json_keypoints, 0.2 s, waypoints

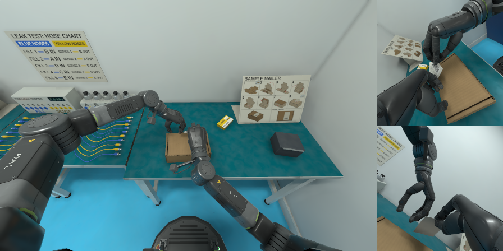R 492 -13 183, 82 5 -57, 56 11 82, 0, tips 15 40 124, 21 49 125, 4 53 125, -13 47 122, -28 49 109. L 527 67 139, 0 3 -100, -10 99 3, 30, tips 15 -24 124, 21 -69 126, 4 -70 126, -13 -70 122, -28 -72 109. Base. Head 0 47. Camera 78 1 677, 67 0 -74, 0 -100 0
{"right": {"points": [393.9, -19.1, 251.0, 486.6, -14.1, 174.3, 497.8, -12.0, 190.7], "thumb": [14.7, 40.2, 124.3], "index": [21.3, 48.8, 125.0], "middle": [4.5, 52.9, 125.2], "ring": [-12.7, 46.9, 121.5], "little": [-28.0, 48.5, 109.4]}, "left": {"points": [526.9, 63.4, 258.7, 524.2, 92.0, 139.5, 529.1, 42.4, 138.0], "thumb": [14.7, -24.4, 124.1], "index": [20.5, -69.0, 125.6], "middle": [3.9, -69.5, 125.8], "ring": [-12.6, -70.3, 122.0], "little": [-27.5, -72.3, 109.2]}, "base": [0.0, 0.0, 0.000], "head": [-0.001, 0.820]}

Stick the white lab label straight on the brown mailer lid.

{"right": {"points": [392.4, -21.9, 249.4, 484.4, -13.7, 172.1, 495.9, -12.5, 188.5], "thumb": [18.6, 63.2, 114.3], "index": [20.1, 39.9, 121.1], "middle": [4.1, 47.2, 122.7], "ring": [-12.6, 47.3, 121.4], "little": [-28.0, 49.0, 109.3]}, "left": {"points": [526.8, 63.5, 258.7, 524.1, 92.2, 139.5, 529.1, 42.3, 138.0], "thumb": [14.6, -24.4, 124.1], "middle": [3.9, -69.8, 126.5], "little": [-27.4, -72.7, 109.6]}, "base": [0.1, -0.1, 0.000]}
